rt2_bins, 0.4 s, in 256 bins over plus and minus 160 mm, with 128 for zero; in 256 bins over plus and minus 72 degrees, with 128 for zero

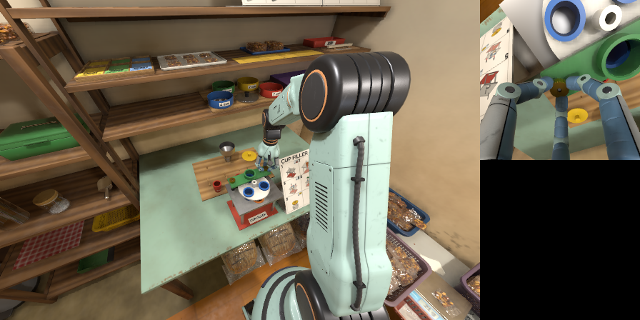R 461 -145 1031, 0 1 -100, 86 51 0, 19, tips 0 -19 146, 16 8 146, -13 10 146. Base. Head -24 44. Camera 44 176 1576, 65 -30 -70, -41 -91 0

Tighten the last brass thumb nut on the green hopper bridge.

0 128 128 128 128 128 44 246 128 128 128 128 129 129 127 127 128 128 128 128 128 128
